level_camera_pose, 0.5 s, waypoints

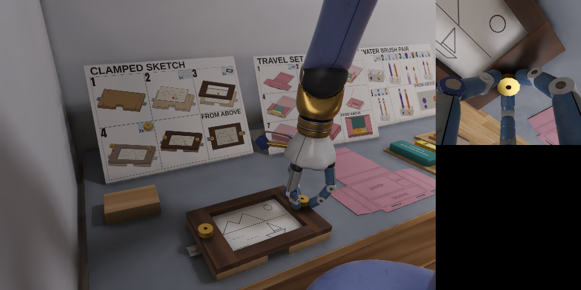R 173 349 474, 0 100 1, 72 0 69, 20, tips 0 -18 146, 16 9 146, -17 9 146. Base. Camera 396, 0 43 90, 100 -1 0
R543587368500600501572500569020t500500500i500500500m500500500 B500500500

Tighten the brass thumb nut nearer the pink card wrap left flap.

R543587369500600501593500464005t500513494i481494491m517491491
